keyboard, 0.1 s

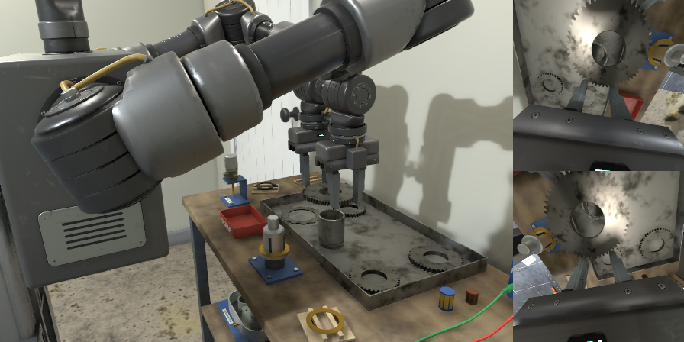R 161 318 744, 1 100 2, 95 -1 31, 39. L 119 318 864, 1 100 -1, -94 1 -34, 39. Base. Camera 465, -1 32 95, 100 5 0

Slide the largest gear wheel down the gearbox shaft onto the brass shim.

R> a21 r2 s11 x1 L> a21 r1 s11 x1
